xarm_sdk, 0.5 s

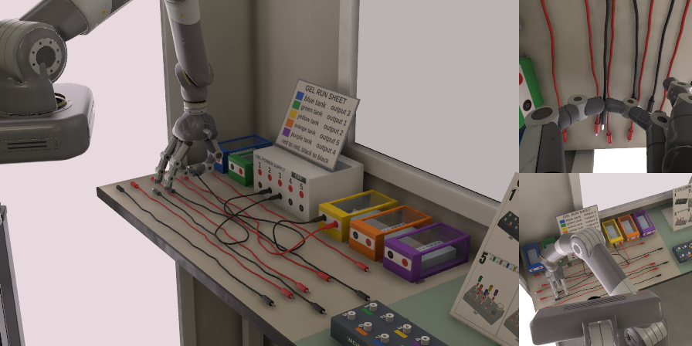R 389 460 827, -4 -2 -100, -92 -39 5, 0, tips 0 -14 157, 30 96 176, 0 8 159, -30 96 176. Base. Camera 293 -1493 1590, 13 92 -36, 99 -14 -1
arm.set_servo_cartesian([389.5, 459.9, 827.1, 177.3, -0.3, -66.9])
arm.set_gripper_position(0)
arm.move_thumb(0.0, -13.6, 156.9)
arm.move_index(30.3, 96.0, 175.7)
arm.move_middle(0.0, 8.1, 159.3)
arm.move_ring(-30.3, 95.8, 175.9)
base.move(0.0, 0.0, 0.0)

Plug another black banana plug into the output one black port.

arm.set_servo_cartesian([428.9, 413.4, 908.6, 177.8, -3.2, -101.0])
arm.move_thumb(0.0, -9.5, 154.8)
arm.move_index(30.3, 94.7, 176.1)
arm.move_middle(0.0, -0.1, 154.6)
arm.move_ring(-30.3, 95.6, 175.9)
